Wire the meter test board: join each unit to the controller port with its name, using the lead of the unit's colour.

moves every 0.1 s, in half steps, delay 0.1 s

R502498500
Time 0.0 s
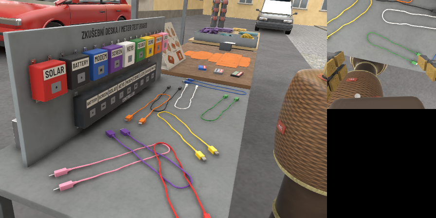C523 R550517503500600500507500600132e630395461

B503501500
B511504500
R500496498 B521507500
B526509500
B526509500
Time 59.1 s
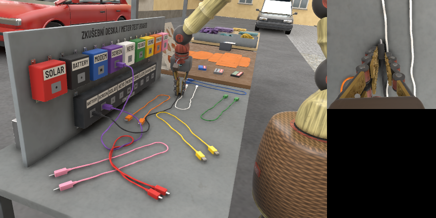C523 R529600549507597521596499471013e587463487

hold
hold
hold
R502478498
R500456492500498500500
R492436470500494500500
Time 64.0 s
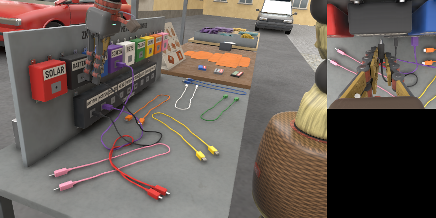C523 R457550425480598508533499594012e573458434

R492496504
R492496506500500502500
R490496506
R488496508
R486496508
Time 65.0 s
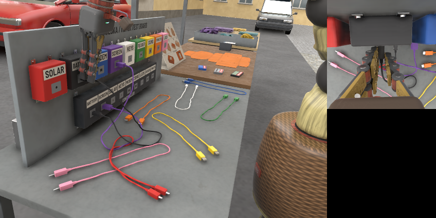C523 R454550427481598508533499594011e568461435

R496498504
R500498502
R504498502
R506496502
hold
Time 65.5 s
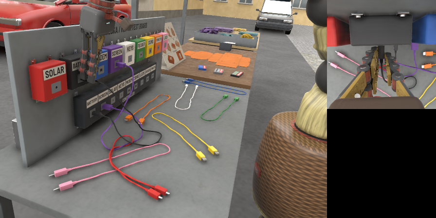C523 R454550427480598508533499594011e569460435

hold
hold
R504496502500502500528
hold
hold
hold
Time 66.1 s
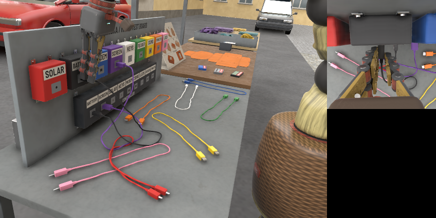C523 R454550427479598508533499594011e570459435

hold
hold
hold
hold
hold
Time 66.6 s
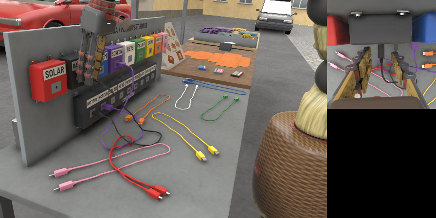C523 R454550426480598508533499594040e570459435

R508484500
R514466500500498500500
R532454512498486502500
R554454529498472500500
R577466549500460500500
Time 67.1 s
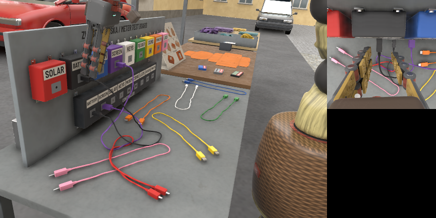C523 R458544428478597506527500596040e575456436

R591478563500452500500
R599492571500446498500
R599500573500444498500
R597510573500444498500
R597514575500444498500
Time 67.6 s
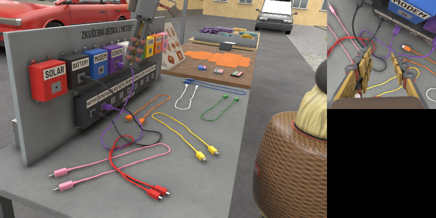C523 R483541445477597496480499598040e597443445

R595522575500442498500
R591526577500440498500
R581538575500438498500
R569546571500438498500
R543566560500440498500
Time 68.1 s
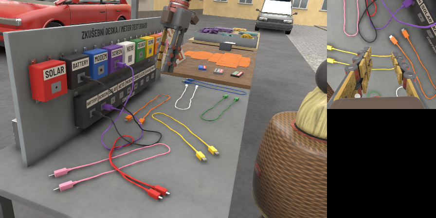C523 R507549464483597484432499573040e611439451

R513580550500440498500
R478592534502448498500
R446592513502460500500
R432584495502474500500
R428574487500484502500
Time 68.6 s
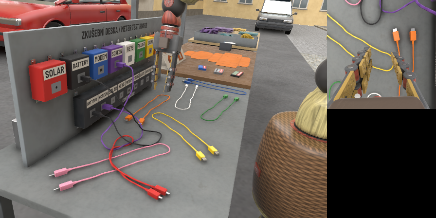C523 R503572474493597478406501535040e595448460

R438560485500490502500
R454550487502492502500
R470536492
R486526494500498502500
R496512498
